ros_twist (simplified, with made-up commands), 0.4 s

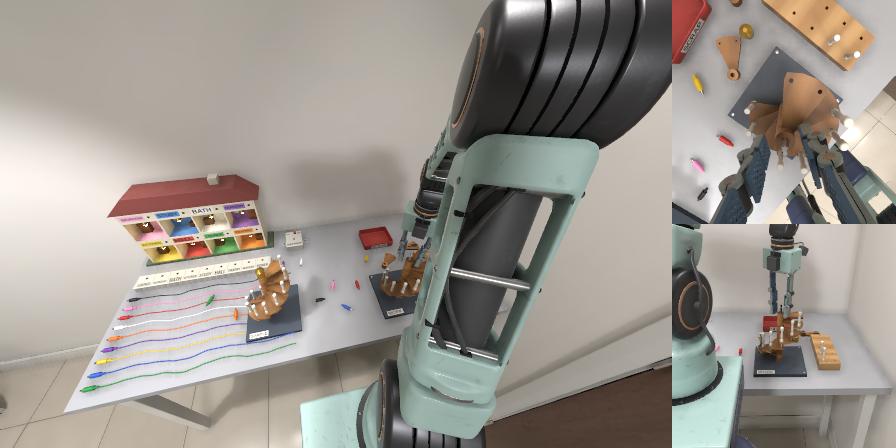R 387 -193 199, 0 0 -100, -61 -79 0, 36. Base. Camera 2 118 729, 73 -15 -67, -21 -98 0

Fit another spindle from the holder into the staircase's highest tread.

twist: {linear: {x: 0.000, y: 0.000, z: 0.045}, angular: {x: 0.00, y: 0.00, z: 0.00}}
gripper: {position: 0.036}
cmd_vel: {linear: {x: 0.000, y: 0.000}, angular: {z: 0.000}}
